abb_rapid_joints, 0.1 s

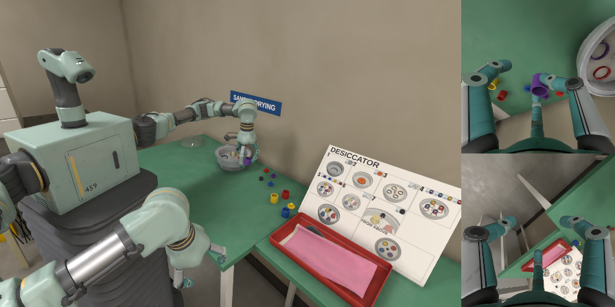R joints 86 30 -76 102 -112 97 132, 489 -30 136, -1 39 -92, 0 92 39, 80, tips 0 -48 147, 41 24 147, -42 24 147. L joints 77 91 -66 108 -129 123 135, 343 530 130, 2 -1 -100, -94 34 -2, 52, tips 0 12 145, 49 -28 147, -28 -20 150. Torso joints 344. Base. Camera 725 -332 616, -42 79 -44, 87 48 3
T_ROB_R: MoveAbsJ [86.4,29.7,-76.0,101.7,-112.5,96.7,132.0], vmax, fine, tool0;
T_ROB_R: g_MoveTo 80.2;
T_ROB_R: Set_thumb [0.0,-48.3,146.8];
T_ROB_R: Set_index [41.5,23.9,146.6];
T_ROB_R: Set_middle [-41.6,24.1,146.8];
T_ROB_L: MoveAbsJ [77.5,90.7,-66.2,107.7,-129.4,123.4,134.9], vmax, fine, tool0;
T_ROB_L: g_MoveTo 52.1;
T_ROB_L: Set_thumb [0.0,11.7,145.0];
T_ROB_L: Set_index [48.7,-27.6,146.7];
T_ROB_L: Set_middle [-28.1,-20.0,150.4];
Set_torso [344.1];
Set_base [0.0,0.0,0.0];

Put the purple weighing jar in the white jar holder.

T_ROB_R: MoveAbsJ [86.4,29.7,-76.0,101.6,-112.5,96.7,131.9], vmax, fine, tool0;
T_ROB_R: g_MoveTo 80.5;
T_ROB_R: Set_thumb [0.0,-48.5,146.7];
T_ROB_R: Set_index [41.9,24.4,146.5];
T_ROB_R: Set_middle [-41.9,24.4,146.9];
T_ROB_L: MoveAbsJ [76.8,96.0,-66.7,109.2,-126.5,120.3,136.7], vmax, fine, tool0;
T_ROB_L: g_MoveTo 37.1;
T_ROB_L: Set_thumb [0.0,6.4,142.9];
T_ROB_L: Set_index [49.0,-27.6,146.6];
T_ROB_L: Set_middle [-20.3,-12.0,148.3];
Set_base [0.0,-0.1,0.0];
